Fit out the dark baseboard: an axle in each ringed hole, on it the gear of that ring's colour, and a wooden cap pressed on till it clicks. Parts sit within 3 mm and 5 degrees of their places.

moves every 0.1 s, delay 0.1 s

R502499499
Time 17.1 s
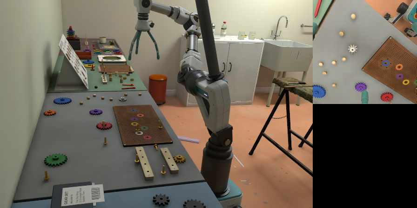C522 R484590654500600500536500407175t500404700i583548700m417548700e560543696

R501499499
R501500499e497499503
Re497496504
Re498492506
Re497488507
Re497485509
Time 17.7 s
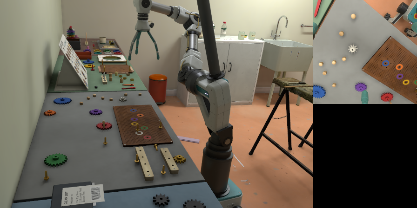C522 R484590654500600500536500407175t500404700i583548700m417548700e560542697

R501500499e497483510
Re497481510
Re497480510
Re496480510
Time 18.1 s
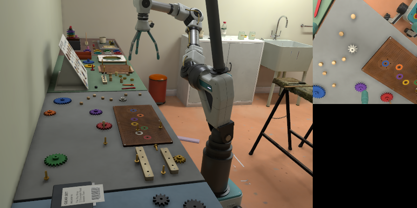C522 R484590654500600500536500407175t500404700i583548700m417548700e560536699

Re496480510
Re496480510
Re496480510
Re496480510
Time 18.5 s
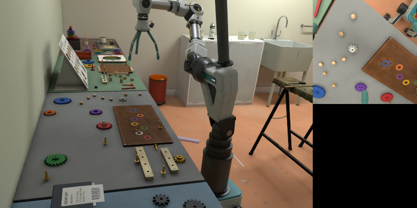C522 R484590654500600500536500407175t500404700i583548700m417548700e559526703

R502498500e496482509
Re496485508
Re497489507
R501498499e497492506
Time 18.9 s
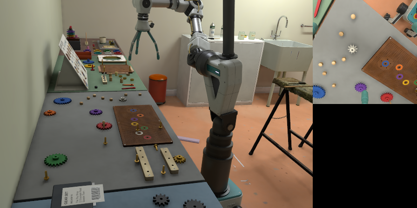C522 R484590654500600500536500407175t500404700i583548700m417548700e558520705

Re498495505
hold
hold
hold
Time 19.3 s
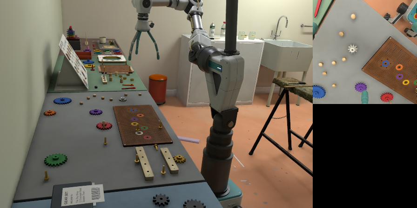C522 R484590654500600500536500407175t500404700i583548700m417548700e558518706

hold
hold
R503499499499500500500
R504502498498500499500
R506505496496501498500e496512510
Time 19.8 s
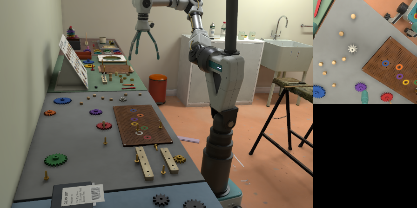C522 R484590654500600499536499407175t500404700i583548700m417548700e558518706

R508508494495501496500e493517513
R510511491493501495500e491522516
R512514489492500493500e489527517
R514516486490500492500e487532519
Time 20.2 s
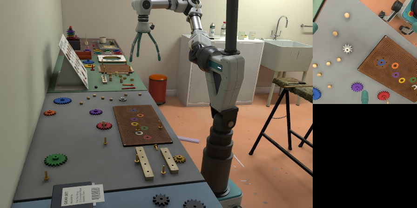C522 R487593652504600493535492407175t500404700i583548700m417548700e556524710

R516518484489500491500e485538520
R518519480488499490500e482542521
R521519476487499489500e479547520
R523519472487497487500e476550518
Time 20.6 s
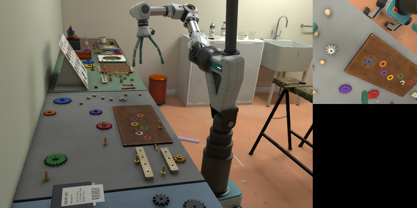C522 R492600645515597480534476409175t500404700i583548700m417548700e550537717

R526518469487496486500e473554515
R528517466487494485500e469557511
R530514463487493484500e465560507
R533511461487491484500e463561502
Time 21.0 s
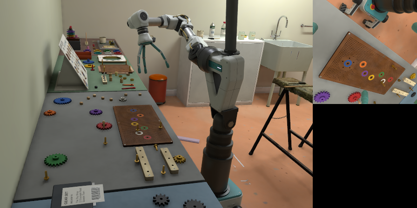C522 R502606634531589466533457416175t500404700i583548700m417548700e540555722

R536507460488489483500e461560497
R537504460489487484500e459557490
R535502461490485485500e456555484
R527502462492485489500e455551477
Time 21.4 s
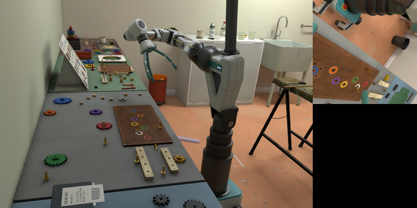C522 R514608620551576459533439428175t500404700i583548700m417548700e525577719

R513503462494486495500e452545469
R498506460496489501500e451535463
R486507458498491506500e452525460
R481507456499492510500e453514456
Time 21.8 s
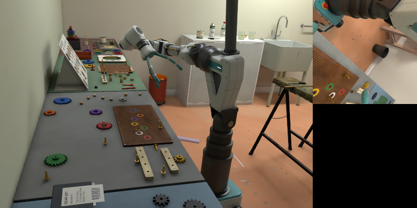C522 R518609608561570463540432438175t500404700i583548700m417548700e507591707

R480505454501492512500e454504453
R481503453502492514500e456495451
R483501452504493515500e458487449
R484499453505493516500e462480449
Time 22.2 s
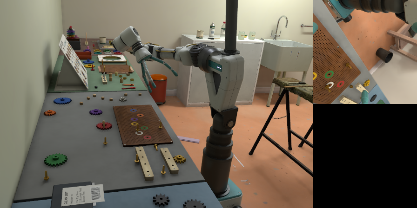C522 R510612593555578470555440442175t500404700i583548700m417548700e490591690

R486498455506494517500e467474449
R487496457506494518500e472469450
R489495460507495518500e477465452
R489494462507495518500e481463453
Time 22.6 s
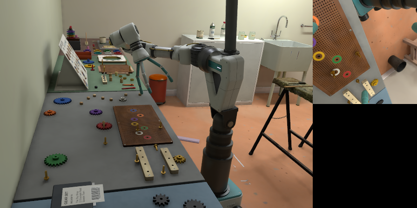C522 R503612579541589481569456443175t500404700i583548700m417548700e478581671

R490494465507496518500e486462457
R490493469506497517500e491463462
R491493473506498517500e495464466
R491493476505498515500e498467470
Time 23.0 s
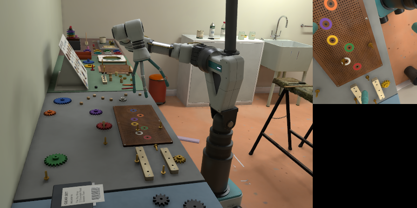C522 R498611569525596490578474443175t500404700i583548700m417548700e474571660

R493493479505499514500e500469473
R493494483504499512500e501475478
R494494486504499511500e502477482
R496495490503499509500
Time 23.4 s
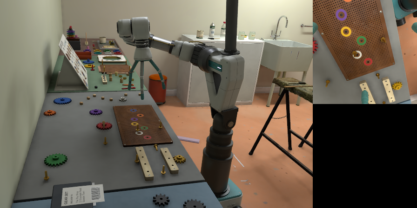C522 R493609562508600497582492443175t500404700i583548700m417548700e474558647

R497495492502500507500
hold
hold
R501499499500500501500
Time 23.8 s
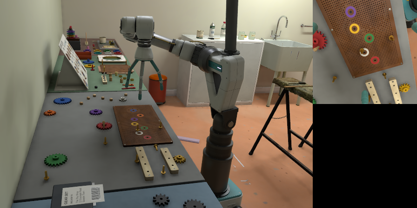C522 R491608560501600500582500443175t500404700i583548700m417548700e474554644

hold
hold
hold
hold
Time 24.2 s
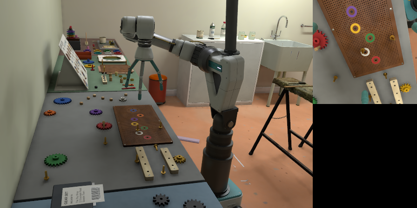C522 R491608559500600500583500443175t500404700i583548700m417548700e474554644

R502498499
hold
R503498499
R502498499
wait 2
R501502497t500505500i495497500m505497500
R501506494t500511500i491495500m509495500
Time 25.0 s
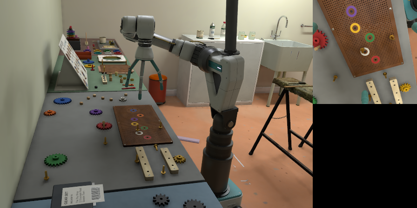C522 R492608559500600500583500443175t500405700i582547700m418547700e474554644

R500510492t500512500i490494500m510494500
R500512490t500511500i491495500m509495500
R499515488t500511500i490495500m510495500
R500518486t500511500i491495500m509495500
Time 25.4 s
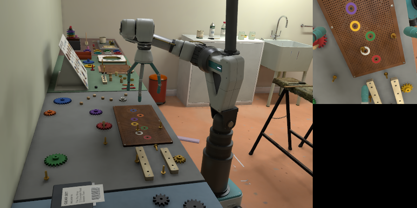C522 R491612556500600500582500443144t500422700i568539700m432539700e473556641

R499521484t500511500i491494500m509494500
R499522484t500511500i491494500m509494500
R498523484t500511500i490494500m510494500
R499524484t500511500i490495500m510495500
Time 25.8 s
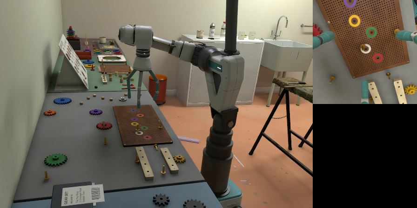C522 R490620551500600500582500443114t500437700i555532700m445532700e472559637

R499524485t500511500i490495500m510495500
R499523487t500511500i490494500m510494500
R499521489t500512500i490494500m510494500
R500519491t500512500i490494500m510494500
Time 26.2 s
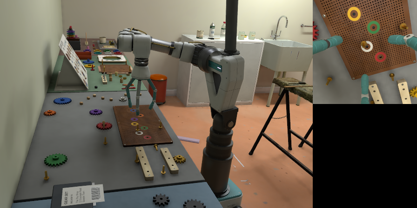C522 R489628547500600500582500443084t500453700i542524700m458524700e471563633

R501516493500500500500t500512500i490494500m510494500
R501513495t500512500i489494500m511494500
R501510496t500512500i489494500m511494500
R501508497t500513500i489494500m511494500
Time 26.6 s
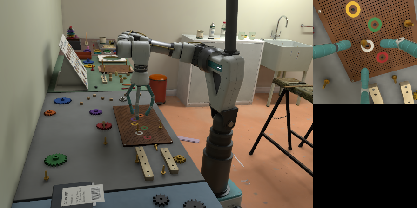C522 R489633545500600500582500443052t500469700i529517700m471517700e471566631

R501505498t500512500i489494500m511494500
Rt500506500i495497500m505497500
Rt500504500i495497500m505497500
Rt500504499i496497499m504497499
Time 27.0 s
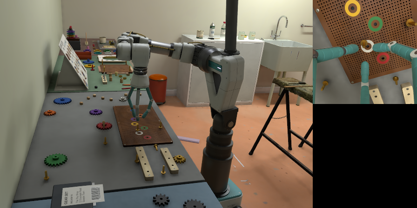C522 R489635544500600500582500443031t500480700i520512700m480511700e471567631

Rt500509497i490494496m510494496
Rt500501499i498499499m502499499
R501504499t500496501i502501501m498501501
R500513499
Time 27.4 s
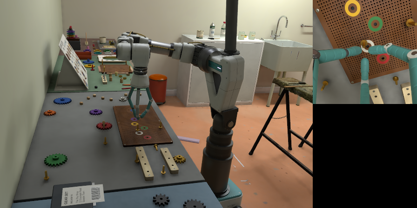C522 R489635544500600500582500443020t500484699i514508698m486508698e471567631

R499523499t500498501e499510502
R500531499
R501532500
R502528500
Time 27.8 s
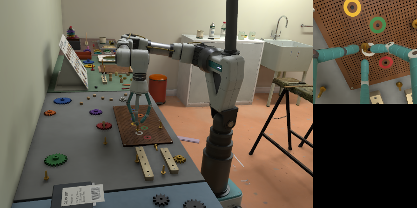C522 R488643544500600500582500443024t500481700i516509699m484509699e470569631

R501519500
hold
hold
hold
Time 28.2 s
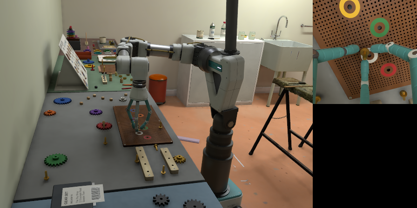C522 R488649544500600500582500443024t500482700i516509699m484509699e470573631

hold
Rt500505500i496498500m504498500
hold
Rt500505500i496498500m504498500
Rt500505500i496498500m504498500
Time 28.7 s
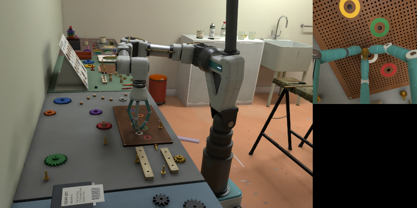C522 R488649544500600500582500443015t500487700i512507699m488507699e470574631

Rt500505500i496498500m504498500
Rt500505500i496498500m504498500
Rt500505500i496498500m504498500
Rt500506500i496498500m504498500
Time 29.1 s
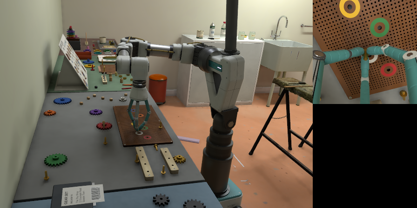C522 R488649544500600500582500443006t500492700i509505700m492505700e470573631

Rt500503499i497498499m503498499
Rt500506497i491495496m508495496
Rt500506496i490494495m509494495
R501499499t500506497
R501495499i491495496m509495496
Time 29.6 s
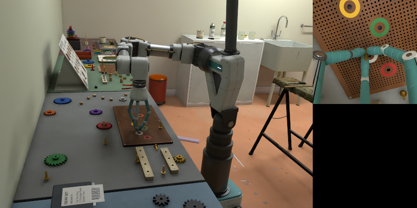C522 R488649544500600500582500443005t500494699i508505700m492505699e470573631

R501490499
R501483500
R502476500
R503477498
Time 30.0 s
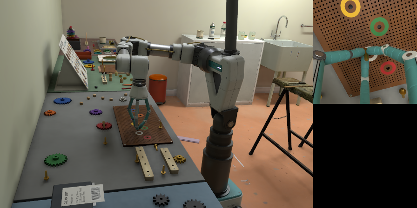C522 R488646544500600500582500443005t500494699i509505699m492505699e470571631

R506485493499500499500
R508495491499500498500
R507501491
R505502494499500498500
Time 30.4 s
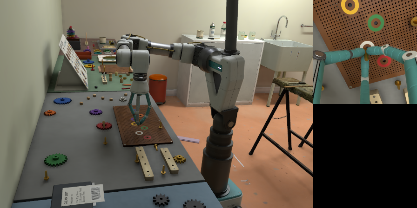C522 R489641543501600499582499443005t500494699i509505699m492505699e470570630

hold
hold
R501500500
hold
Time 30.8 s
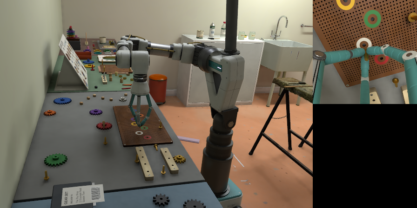C522 R490642541503600498582496444005t500494699i509505699m492505699e470571629

hold
hold
R500504500499500500500
R500509501
R500513501
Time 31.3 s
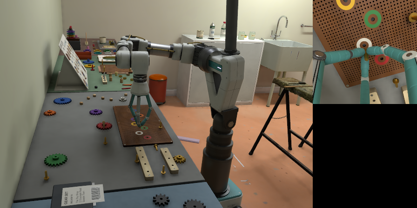C522 R490643541503600498582496444005t500494699i509505699m492505699e470572630

R501514500499500499500
R501512499
R501510500
R501508500
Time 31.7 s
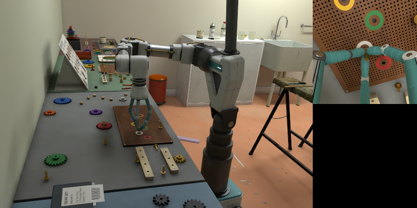C522 R490648541504600497582495444005t500494699i509505699m492505699e470575631

R501506500
R501506499
R501507500
R501510500
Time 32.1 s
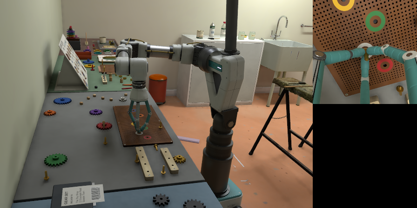C522 R490650541504600496582495444005t500494699i509505699m492505699e470576631

R501514500
R501516500
R501515500
R501515500
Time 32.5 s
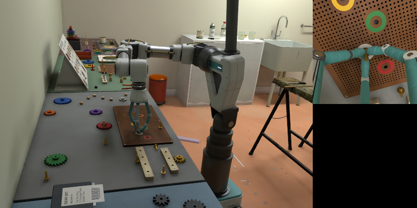C522 R490651541504600496582495444005t500494698i509505699m492505699e470577631

hold
R501515500
hold
hold
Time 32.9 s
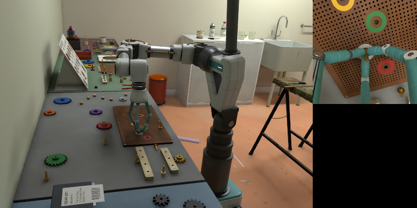C522 R490651541504600496582494444005t500494698i509506698m492505698e470577631

R501510500t500504499i492495498m507495498
R501505500t500498501i498499500m501499500
R501502500t500490502i505502501m495502501
R501498500t500488502i507504501m492504501
R502492500t500487502i508504501m491504501
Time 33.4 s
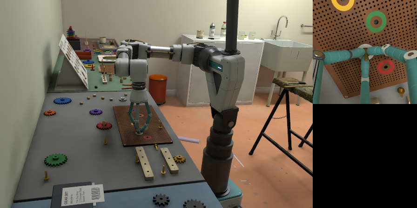C522 R490651541504600496582495444010t500489699i510506698m490506699e470577631

R502484500t500490501m495502500
R502475500t500497500i501501500m499501500
R503469501500500501500t500501500m501500500
R510465505i499500500e501480504
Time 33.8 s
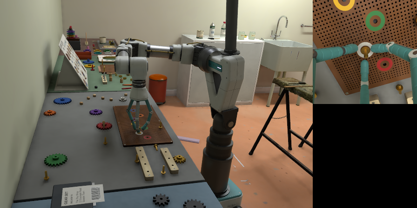C522 R490646541504600496582495444027t500479700i516510699m483509699e470574631

R521465510501500501500t500502500e502477503
R538472519502500501500
R550483526502500502500
R555495529
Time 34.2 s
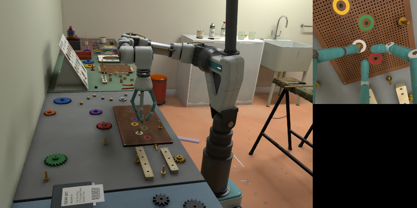C522 R497636545502600498582497443024t500482700i516509699m484509699e471566632

R551503527502500501500
R538509519502500501500
R525513512
R512510505
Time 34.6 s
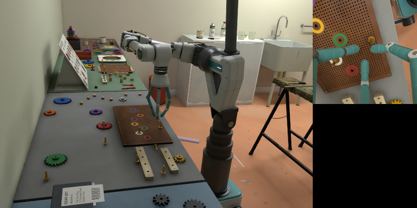C522 R513637554500600499582499443024t500482700i516509699m484509699e471566631

hold
R502501500
hold
hold
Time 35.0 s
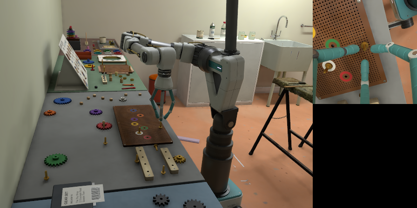C522 R515639554500600500582500443024t500482700i516509699m484509699e471567631

R501506499
R501513499
R501520499
R501523499
R502521499
